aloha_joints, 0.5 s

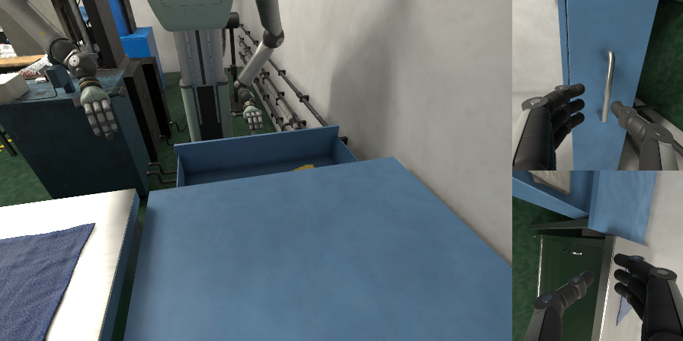R joints 30 91 -87 135 17 -27 66, 421 -304 983, 72 26 -64, 61 21 77, 27, tips 0 -14 145, 23 31 147, 0 31 147, -23 31 147. L joints -38 23 -60 75 76 24 40, 153 202 773, 96 1 -28, -28 1 -96, 36, tips 0 27 144, 23 -26 146, 0 -26 147, -23 -25 146. Torso joints 860. Base. Camera 1192 14 1378, -77 14 -62, 19 98 -2
[-0.665, 0.406, -1.053, 1.311, 1.323, 0.419, 0.701, 0.28, 0.000, 0.027, 0.144, 0.023, -0.026, 0.146, 0.000, -0.026, 0.147, -0.023, -0.025, 0.146, 0.527, 1.595, -1.525, 2.352, 0.295, -0.471, 1.145, 0.22, 0.000, -0.014, 0.145, 0.023, 0.031, 0.147, 0.000, 0.031, 0.147, -0.023, 0.031, 0.147, 0.860, 0.000, 0.000, 0.000]

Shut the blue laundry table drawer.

[-0.625, 0.368, -1.065, 1.209, 1.337, 0.416, 0.758, 0.28, 0.000, 0.028, 0.145, 0.023, -0.026, 0.146, 0.000, -0.026, 0.147, -0.023, -0.026, 0.146, 0.526, 1.593, -1.526, 2.349, 0.297, -0.470, 1.144, 0.22, 0.000, -0.015, 0.145, 0.023, 0.030, 0.147, 0.000, 0.031, 0.147, -0.023, 0.030, 0.147, 0.861, 0.000, 0.000, 0.000]
